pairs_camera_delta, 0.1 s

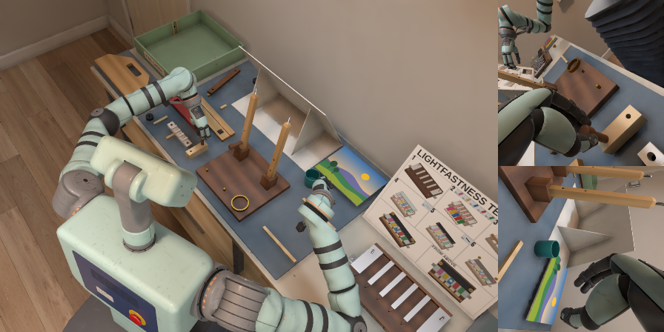R 238 85 1210, 59 26 76, -23 -85 47, 33, tips 13 17 104, 18 62 106, 3 62 105. L -166 -107 1438, 0 58 81, -62 -64 46, 11, tips 14 -27 104, 18 -50 105, 4 -50 106. Base. Camera 1192, 1 -58 -81

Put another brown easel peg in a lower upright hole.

R: position x=+0 y=+0 z=+0 grip=-1 thumb thumb_x=+0 thumb_y=-1 thumb_z=+0 index index_x=+0 index_y=+0 index_z=+0 middle middle_x=+0 middle_y=+0 middle_z=+0 | L: position x=+0 y=+0 z=+0 grip=-11 thumb thumb_x=+0 thumb_y=-13 thumb_z=-4 index index_x=-1 index_y=+5 index_z=-1 middle middle_x=+0 middle_y=+5 middle_z=-3 | base forward=+0 left=+0 turn_left=+0.0
